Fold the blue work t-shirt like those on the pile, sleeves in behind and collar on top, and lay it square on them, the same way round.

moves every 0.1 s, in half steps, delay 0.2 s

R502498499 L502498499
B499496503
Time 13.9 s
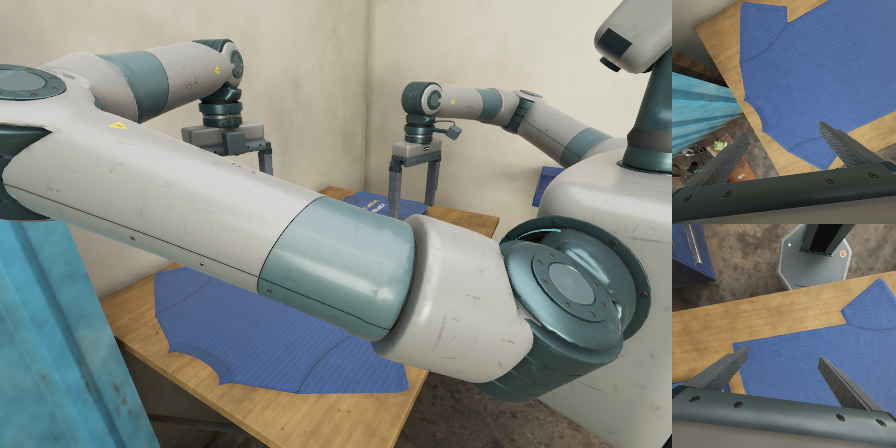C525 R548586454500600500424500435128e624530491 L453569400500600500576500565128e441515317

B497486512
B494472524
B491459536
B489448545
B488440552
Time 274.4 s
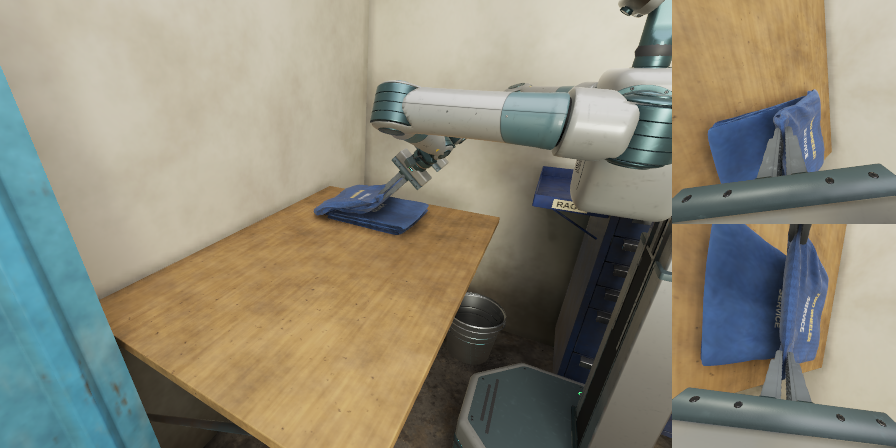C525 R566607583438574525436433539007e677532608 L541608538446574539436433539006e534524447

R533542477 L531542478499500496500
R531538478499500496500 L533538479
R531532478e503512500 L533534479497500497500
R530528479499500496500 L531528478497500497500
R530524479 L530524479
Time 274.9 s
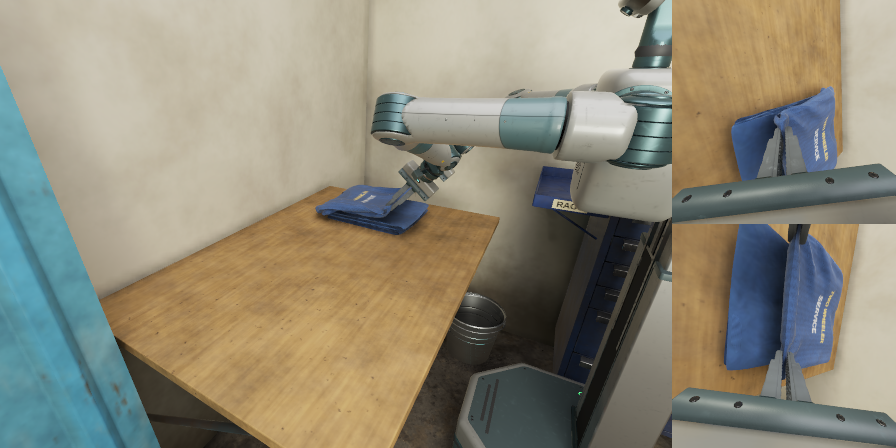C525 R572616580439576524435435540007e679536608 L547616535448576539435435539006e535529448

R528520481497500497500 L528520481
R527516482 L525516483500500497500
L518510487
R512504492 L511504491
hold
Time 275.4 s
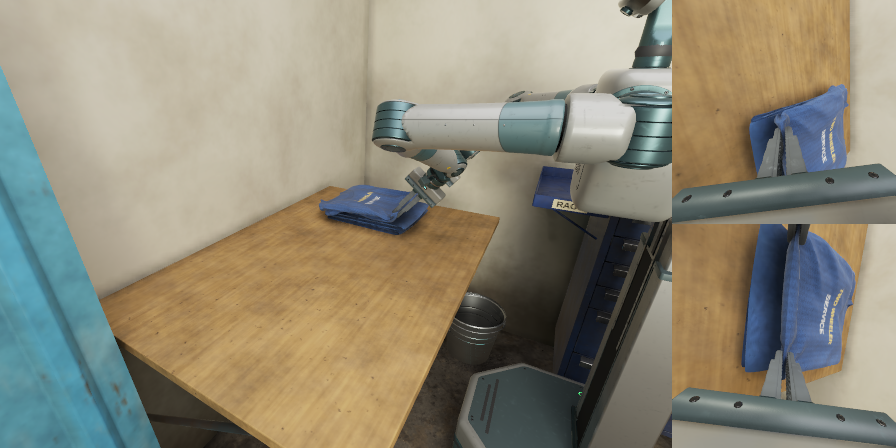C525 R577620577440577523434436541007e681538608 L552620532449577539434436540006e535533448

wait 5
L500498500
hold
hold
hold
hold
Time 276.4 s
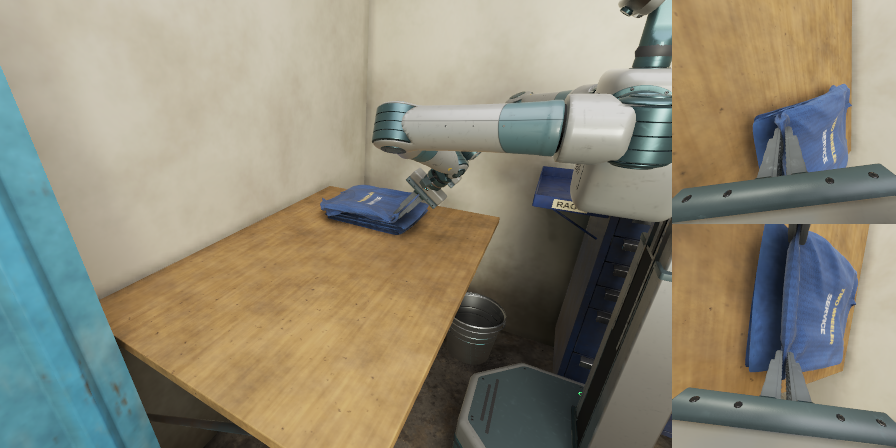C525 R578620576440577523434437541007e681538608 L553620532449577539434436540006e535533448

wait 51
R503498495500498497500 L503500495499498498500
R505500493 L506502495
R509502492 L509502492
R511504491 L512504492
R515506490 L515504490499500498500
R515506490 L516506488
R518506490500500497500 L516506488
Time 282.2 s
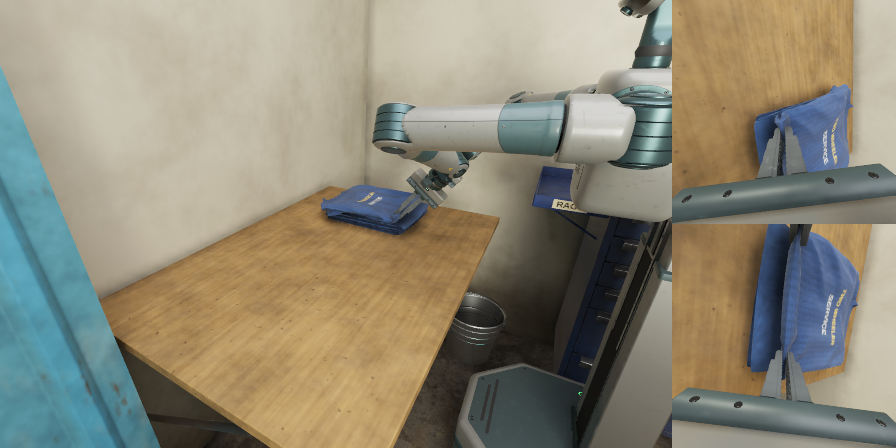C525 R579621576441577523433437540008e682539608 L554621531449577538433437540006e536534449

R518504490 L518506490
R519504489 L518506490
R518504487 L519504489499500498500
R518504487499500498500 L519504489
R516502488 L518504490
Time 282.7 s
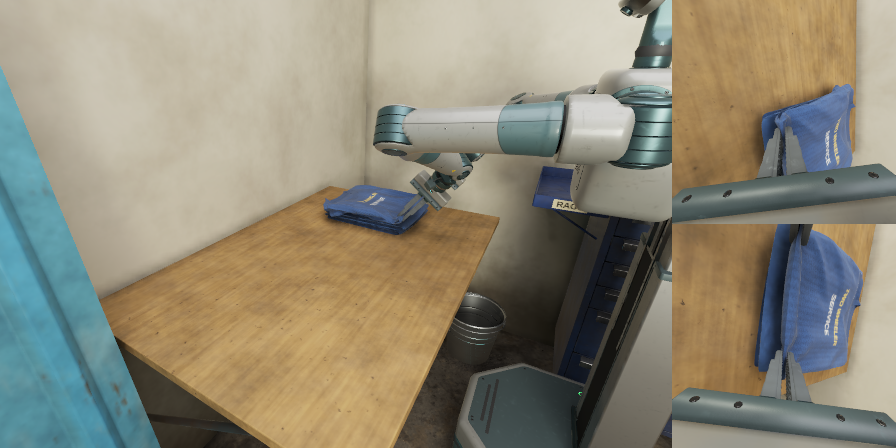C525 R582622574442578523433438540008e683540608 L557622530449578537433437540007e536535450

R513502491 L515504490500500497500
R512502492 L511502491
L508502493
hold
hold
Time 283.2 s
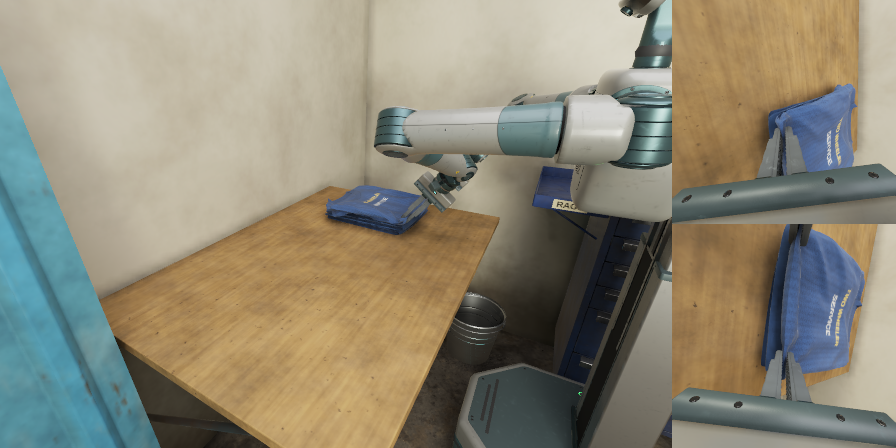C525 R584623573442578522433438541008e685540608 L559623528450578537433438541007e536536450

R503498497
L502500496
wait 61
R503496497500502497510 L502498496499500498510
R505492496499502498513 L503494495497500497514
R505490496 L503492495
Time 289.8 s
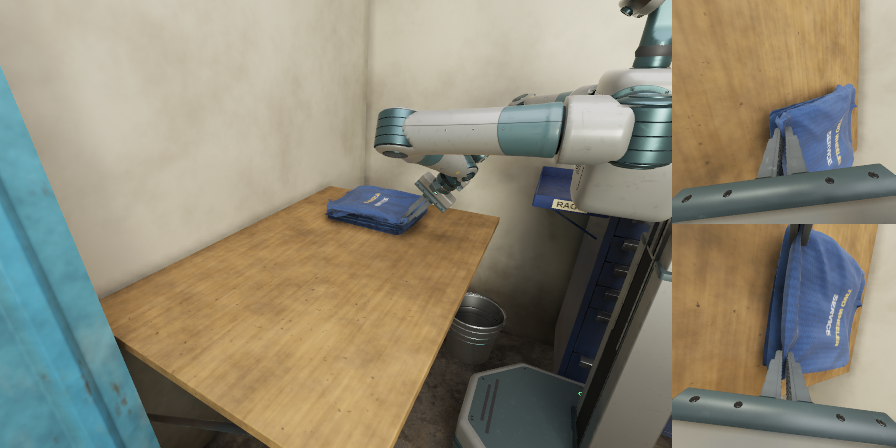C525 R585623573442578522433438541008e685540608 L560623528450578538433438541007e537536450

R505486496500500500507 L503488495500500497507
R505488496500500497500 L505488496500500497500
R505490493499500496500 L506490495499500496500
R509492492498500494500 L509492492
R512494489498500494500e496488501 L512494489498500494500
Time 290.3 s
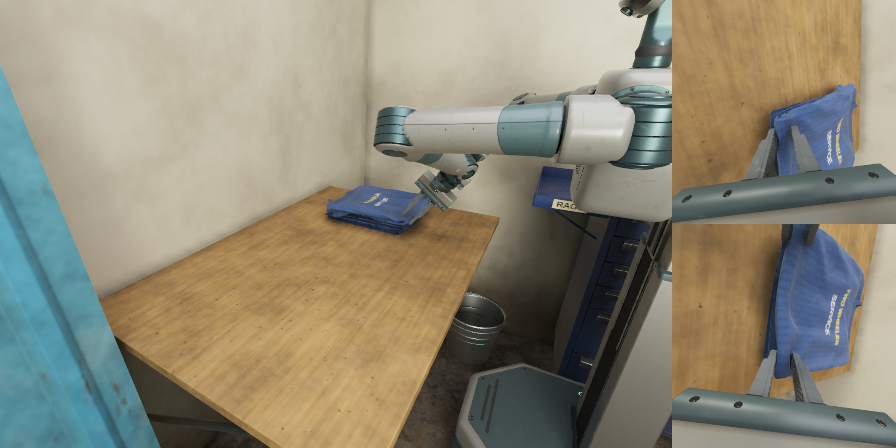C525 R586621572443579522432439542028e685539608 L560622528451579537432439541028e536535450

R518494487496500493500e498484501 L519494486496500493500e498486501
R524494485495500491500 L524494485495500491500e497490497
R528492481492500488500 L530492482492500488500e497490497
R531492478492500485503 L533492479492500485503e498492494
R531486478491500484500 L533486479491500484500
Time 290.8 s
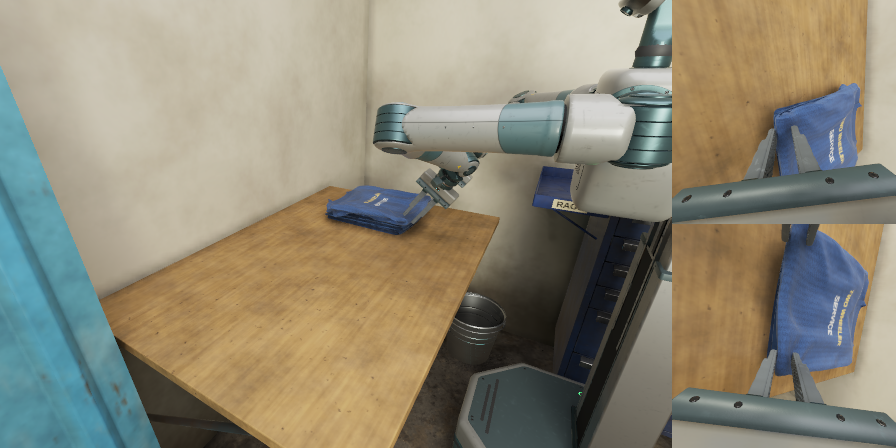C525 R588620570446582520430443543028e685536609 L563621526455582535430443543028e536533449

R530478479491500484500 L530478479490500482500
R525462483490500482500 L525462483490500482500
R519444486490500482503 L519444486490500482503
R511420491491500484500 L511422491491500484500
R502402496492500485500 L500402497494500487500
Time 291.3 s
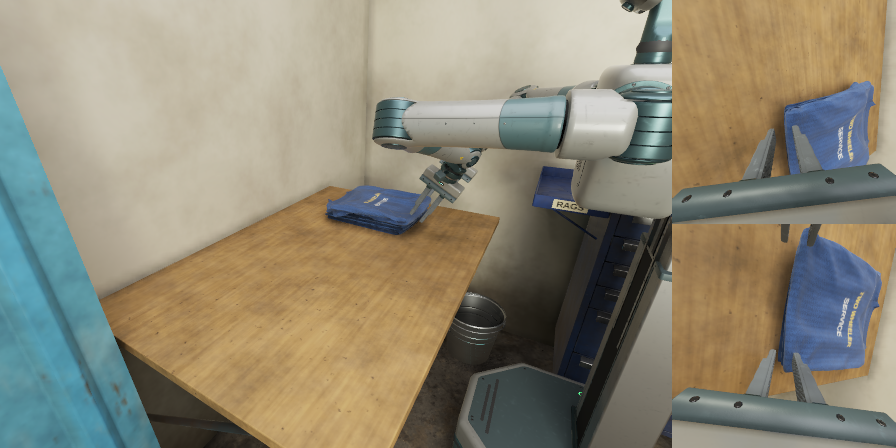C525 R594617567455588515424454546034e685530609 L569617523464589530424454546034e535529447

R490386501495500488500 L490386504494500490500
R483376507495500491504 L482376510495500491504e496410474
R475370511496500493500e492428494 L475370514496500493500
R471368515496500493500 L472370517498500494500
R468370515498500494500 L469372516498500494500
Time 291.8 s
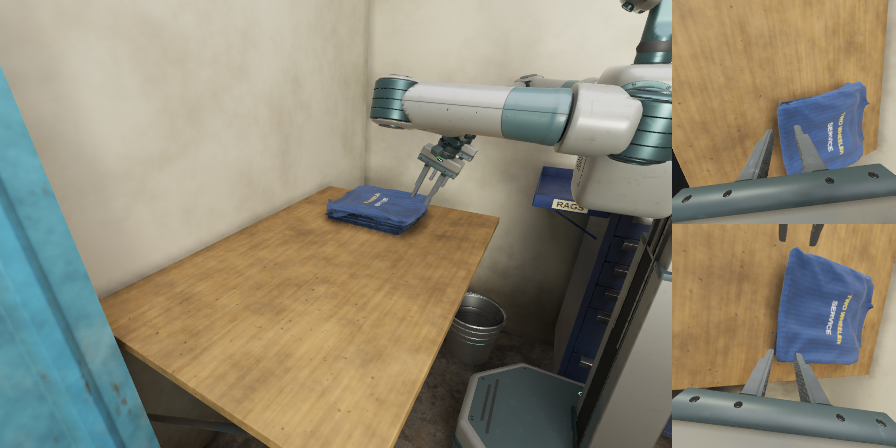C525 R593598568463592511421462548038e686519609 L568598523471592525421462548038e533514443

R468378515498500494500 L468380515498500494500
R471394515 L471394515
R474412512499500498503 L475412514499500498503
R483440507 L484440509
hold
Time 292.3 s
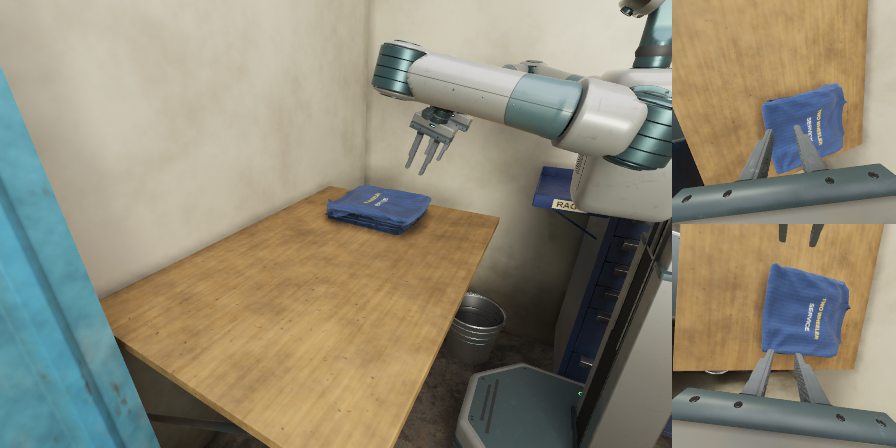C525 R587575571466594509420466549039e683508607 L562576527475594524419466548038e534501439

hold
hold
hold
hold
hold
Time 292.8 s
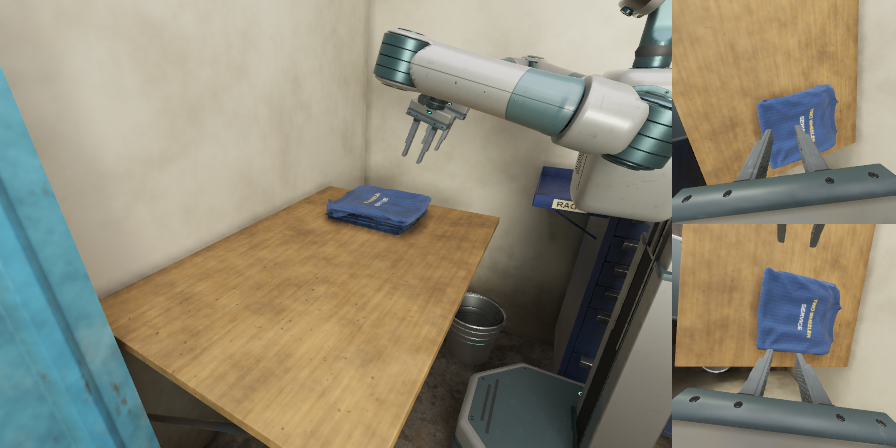C525 R585570572466594509420466549041e682506607 L560570528475594523419466548041e535499439

hold
L488504505499500498507
L475508511497500497516
L462516520495500494500
L454520524495500494509
L449528526493500492500
L444532530493500492509
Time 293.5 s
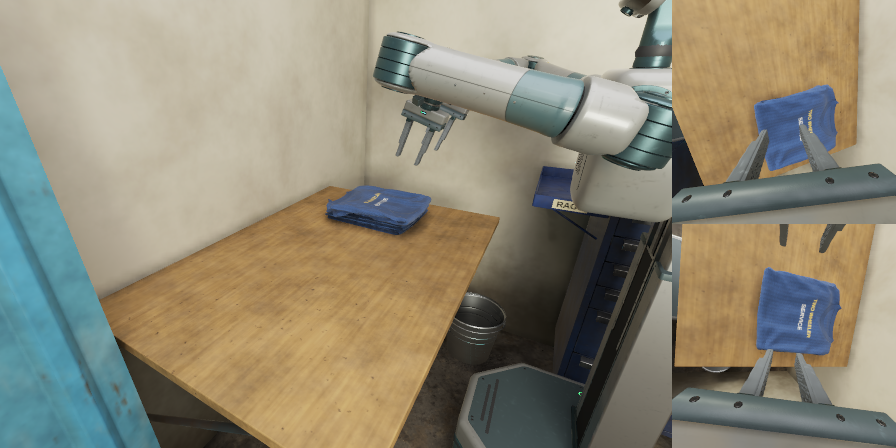C525 R585570572466594509420466549041e682506607 L556572531477595521419469549066e535501440

L438536533492500491500
L437542534492500491509
L434548534492500491500
L434552534492500491508
L434558537491500489500
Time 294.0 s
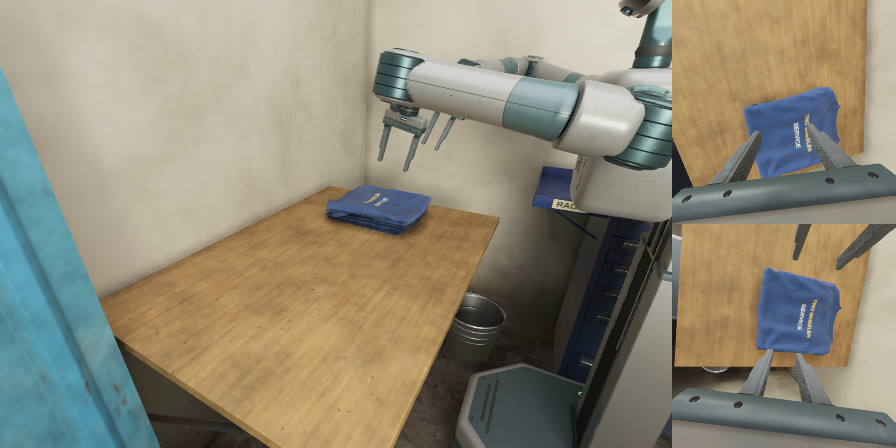C525 R585570572466594509420466549041e682506607 L544579537483597516417477551084e535509444

L434562537491500489509
L435568535491498489500
L440570531492498491509
L447572528492500491500
L456574523492500491500
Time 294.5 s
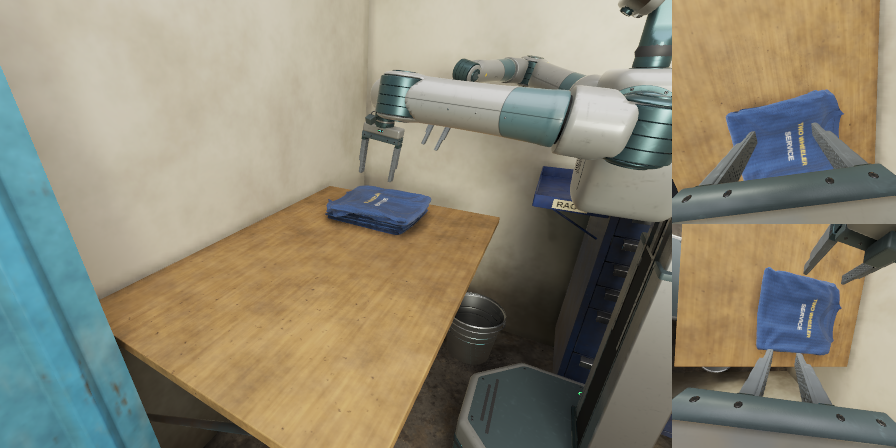C525 R585570572466594509420466549041e682506607 L531592545490599509415487551110e538519453

L466574519492500491500
L475572514493500492500
L482570510493500492500
L484564506495500494500
L490560504495500494500
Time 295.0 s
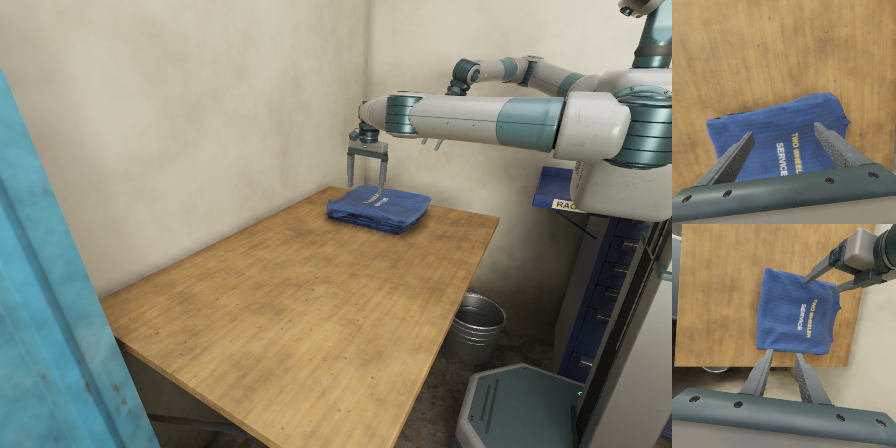C525 R585570572466594509420466549041e682506607 L525606549497600503415496552110e544529463

L493552501496500495500
L497536500
hold
L500506497
hold
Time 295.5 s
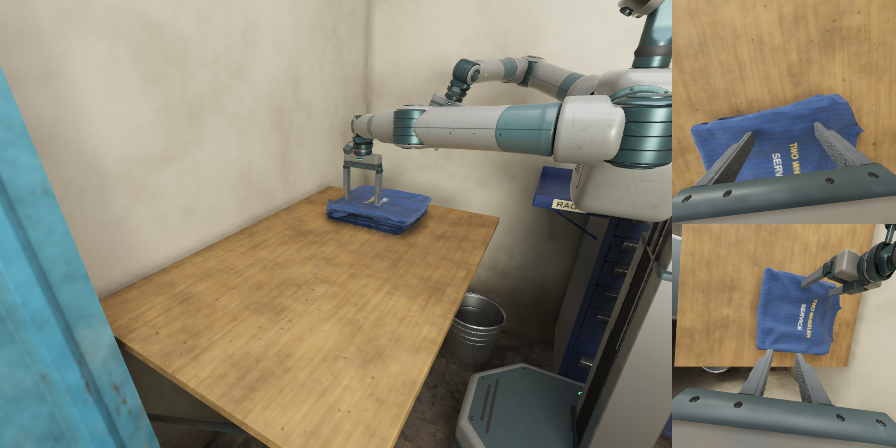C525 R585570572466594509420466549041e682506607 L523616550501600501415500552110e549536469

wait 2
L502500496
L502504496
L502510496
L502512496
L502514496
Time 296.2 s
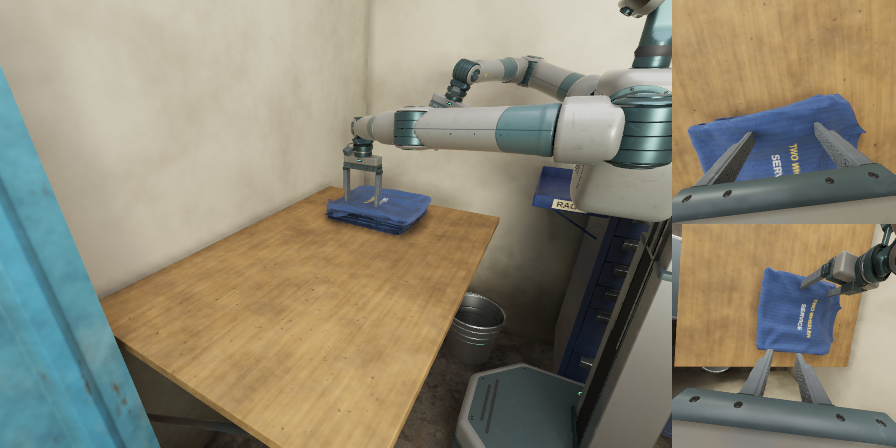C525 R585570572466594509420466549041e682506607 L523617550500600501415500552110e550537469

L502514496
L502514496
L502514496
L502514496
L502514496
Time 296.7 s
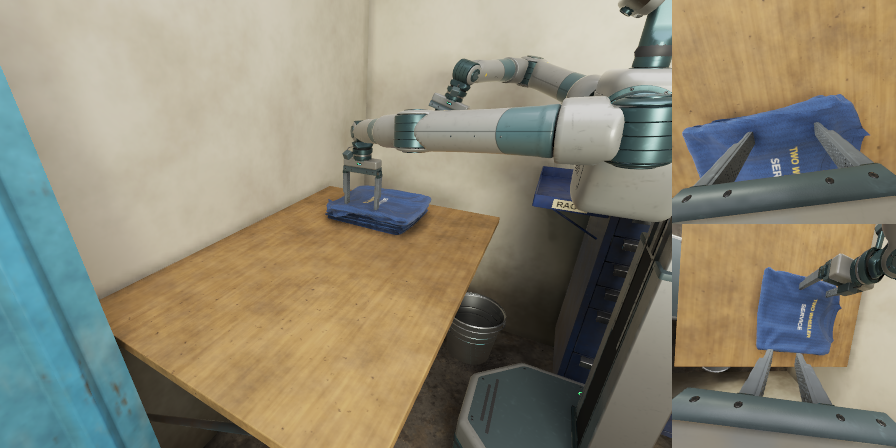C525 R585570572466594509420466549041e682506607 L523620550500600501415500552110e550539469

L503514497
L503514497
L503514497
L502514496
L502514496
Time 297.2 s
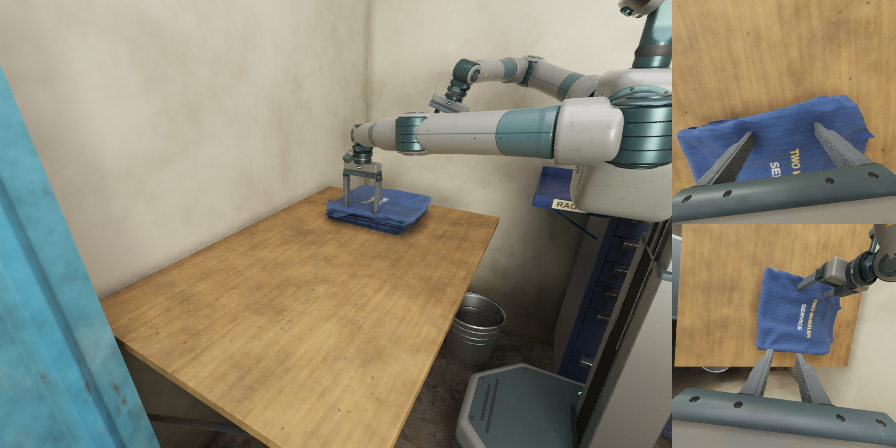C525 R585570572466594509420466549041e682506607 L523623550500600501415500552109e551540470

L502514496
L503512495
hold
L502498496
hold
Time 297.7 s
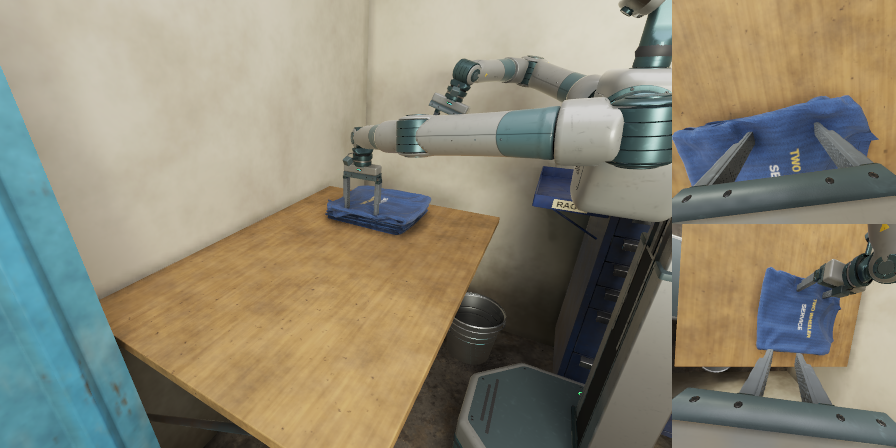C525 R585570572466594509420466549041e682506607 L523624550500600501415500552109e551541470

L502498496
hold
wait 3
L502488493
L502474493501498502500
L502456493504498505500
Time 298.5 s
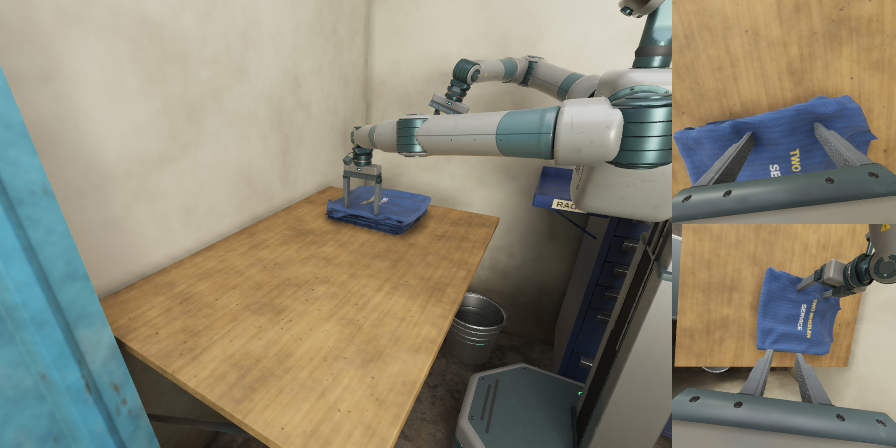C525 R585570572466594509420466549041e682506607 L523624550500600501415500552109e551541470

L503444492505500506500
L505434493507500508500
L508428491507500508500
L512420489507500508500
L519414486508500509500
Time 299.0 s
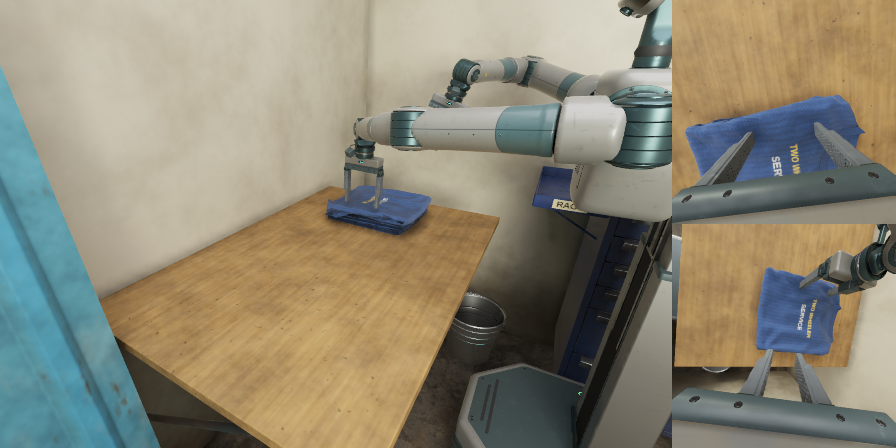C525 R585570572466594509420466549041e682506607 L523614549496600504415495552110e546534464

L530410479508500509500
L540408473509500508500
L546408468509500508500
L552408465511500509500
L558414463509500511500
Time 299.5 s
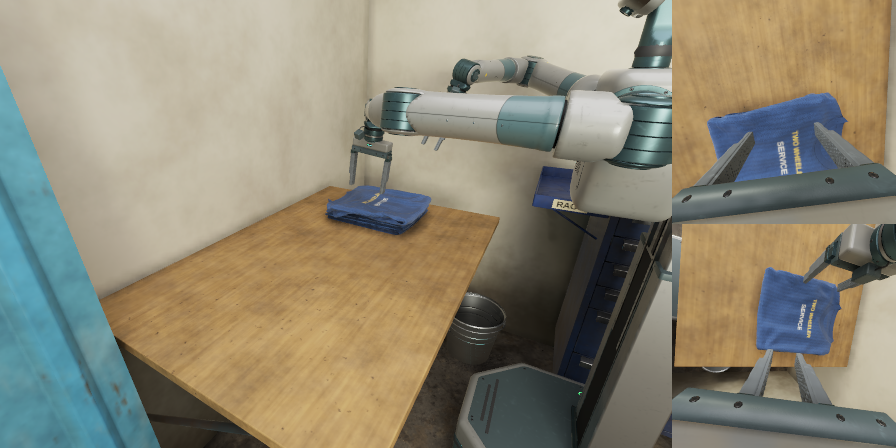C525 R585570572466594509420466549041e682506607 L528598546490599509415487551110e539523455

L562416462509500511500
L565422459509502511500
L568426456509502511500
L568436456508502509500
L568442456508500509500
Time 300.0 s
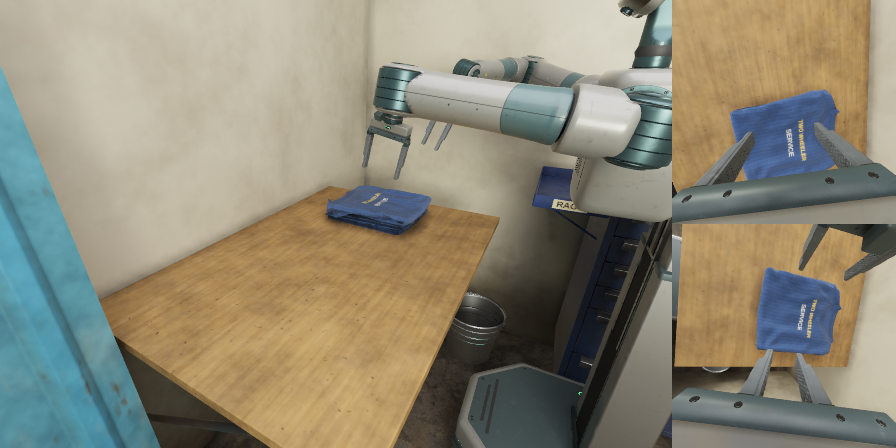C525 R585570572466594509420466549041e682506607 L540582540483597516417477550110e535511445

L567452458507500508500
L564458460507500508500
L559464461505500506500
L555470465505500506500
L550476469505500506500
